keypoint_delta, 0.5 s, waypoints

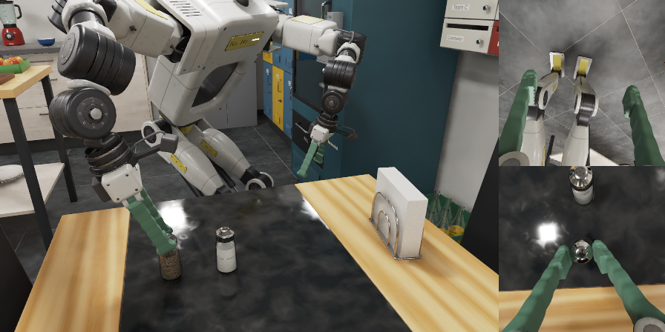R -162 377 567, 33 94 11, 31 0 -95, 32. L 195 528 1206, -25 96 15, -52 0 -85, 124. Camera 1222, -1 40 92, 100 3 0

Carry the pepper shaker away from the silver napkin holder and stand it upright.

R501502501489500529508500471 L500500500
